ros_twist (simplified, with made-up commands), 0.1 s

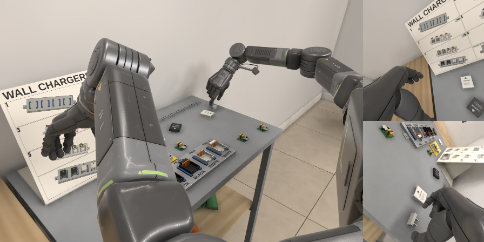R 538 -498 42, 27 -5 -96, 19 98 0, 36, tips 15 12 124, 15 81 125, 7 44 74, -10 40 66, -21 39 60. L 567 238 209, 0 0 -100, -100 0 0, 96, tips 15 12 123, 21 -106 124, 4 -106 125, -13 -107 122, -28 -104 102. Base. Camera 232 551 525, 35 -80 -48, -91 -42 3

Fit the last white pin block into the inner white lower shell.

right_twist: {linear: {x: 0.000, y: -0.005, z: -0.057}, angular: {x: 0.00, y: 0.00, z: 0.00}}
right_gripper: {position: 0.029}
right_thumb: {thumb_x: 0.000, thumb_y: 0.000, thumb_z: 0.000}
right_index: {index_x: 0.000, index_y: -0.013, index_z: 0.000}
right_middle: {middle_x: 0.000, middle_y: 0.000, middle_z: 0.000}
right_ring: {ring_x: 0.000, ring_y: 0.000, ring_z: 0.000}
right_little: {little_x: 0.000, little_y: 0.000, little_z: 0.000}
left_twist: {linear: {x: 0.000, y: 0.000, z: 0.000}, angular: {x: 0.00, y: 0.00, z: 0.00}}
left_gripper: {position: 0.096}
left_thumb: {thumb_x: 0.000, thumb_y: 0.000, thumb_z: 0.000}
left_index: {index_x: 0.000, index_y: 0.000, index_z: 0.000}
left_middle: {middle_x: 0.000, middle_y: 0.000, middle_z: 0.000}
left_ring: {ring_x: 0.000, ring_y: 0.000, ring_z: 0.000}
left_little: {little_x: 0.000, little_y: 0.000, little_z: 0.000}
cmd_vel: {linear: {x: 0.000, y: 0.000}, angular: {z: 0.00}}
